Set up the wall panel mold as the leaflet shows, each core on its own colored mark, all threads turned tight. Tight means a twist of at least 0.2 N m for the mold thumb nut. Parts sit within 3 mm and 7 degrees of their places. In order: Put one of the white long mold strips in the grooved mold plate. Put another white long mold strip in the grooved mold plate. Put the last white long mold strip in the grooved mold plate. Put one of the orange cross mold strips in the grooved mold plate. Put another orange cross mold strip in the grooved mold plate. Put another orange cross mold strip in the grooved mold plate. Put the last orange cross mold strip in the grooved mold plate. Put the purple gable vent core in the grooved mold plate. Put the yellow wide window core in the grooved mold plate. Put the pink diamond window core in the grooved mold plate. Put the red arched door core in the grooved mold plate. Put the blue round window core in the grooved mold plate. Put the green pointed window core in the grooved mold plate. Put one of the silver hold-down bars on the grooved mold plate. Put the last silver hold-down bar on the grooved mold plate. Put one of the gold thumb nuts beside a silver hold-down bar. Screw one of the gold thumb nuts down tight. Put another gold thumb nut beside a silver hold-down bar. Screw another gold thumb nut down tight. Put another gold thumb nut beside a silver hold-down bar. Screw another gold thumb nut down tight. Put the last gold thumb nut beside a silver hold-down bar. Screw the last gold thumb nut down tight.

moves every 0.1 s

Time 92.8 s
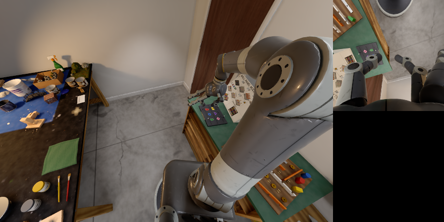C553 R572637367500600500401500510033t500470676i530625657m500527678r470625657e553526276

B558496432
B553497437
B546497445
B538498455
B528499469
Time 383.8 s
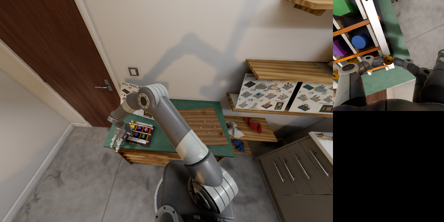C553 R421719345496600496444494417022t500476658i530625656m500522661r470625657e490581326

Rt500505497i500495505m500487493r500494505
R500501500500502500500t500511494i500493506m500479488r500493506
R500501500t500513494i500493506m500478488r500492506
Rt500514494i500492506r500492506
Ri500492506m500478489r500492506
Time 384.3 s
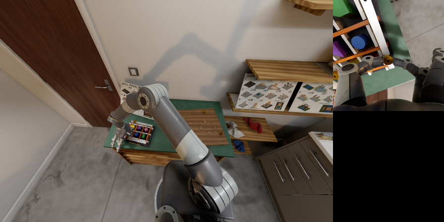C553 R421719345496600496443495418020t500476657i530616664m500520659r470615665e490581326

Ri500492506m500478488r500492505
Rt500514493i500508493r500508494
Ri500511491r500513490
Ri500511491r500512491
Ri500508493r500508493
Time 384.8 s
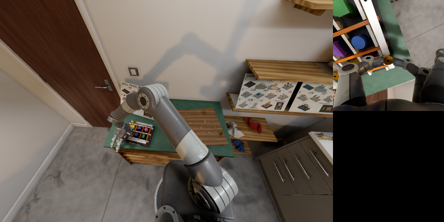C553 R421719345496600496443495418020t500477657i530622659m500520659r470623659e490581326

hold
hold
hold
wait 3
R500501500499522500500
R500501500499543500500
